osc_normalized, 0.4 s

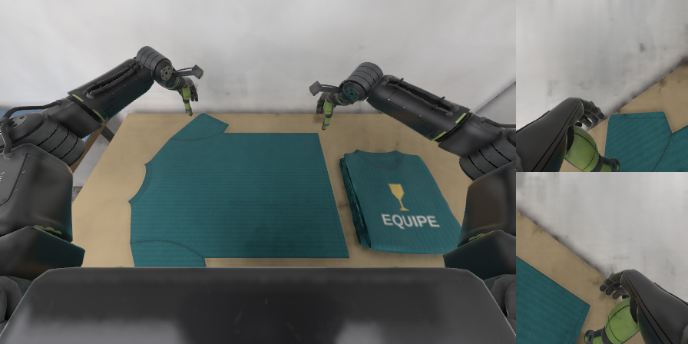R 599 -235 123, 0 -1 -100, 100 0 0, 70, tips 15 5 124, 21 89 125, 4 90 125, -12 88 122, -28 91 108. L 673 256 124, -1 1 -100, -100 0 1, 70, tips 15 -5 125, 21 -90 126, 4 -90 125, -12 -90 122, -27 -91 108. Base. Head 0 57. Camera 94 0 550, 54 0 -84, 0 -100 0

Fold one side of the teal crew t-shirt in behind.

[0.085, 0.002, -0.227, 0.000, 0.000, 0.000, -0.11, 0.000, 0.056, -0.001, 0.000, -0.037, 0.001, 0.000, -0.019, 0.000, 0.000, -0.021, 0.000, 0.000, -0.022, 0.000, 0.170, 0.000, -0.233, 0.000, 0.000, 0.000, -0.10, 0.001, -0.024, 0.000, 0.000, 0.040, -0.001, 0.000, 0.036, 0.000, 0.000, 0.030, 0.000, 0.000, 0.032, 0.003, 0.000, 0.000, 0.000, 0.000, 0.000]
